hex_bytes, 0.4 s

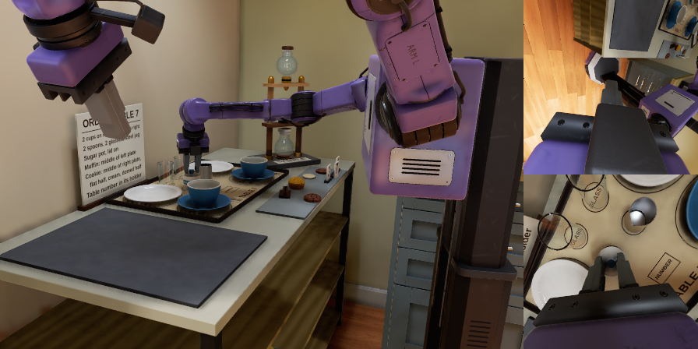R -221 391 1485, -11 94 33, 95 0 32, 25. L -172 97 553, 15 85 51, 35 -53 77, 0. Base. Camera 464, 1 26 96, 100 -2 0

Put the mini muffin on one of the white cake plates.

82080D73B7F87FE80BBC5800800800800800800FF1800800800
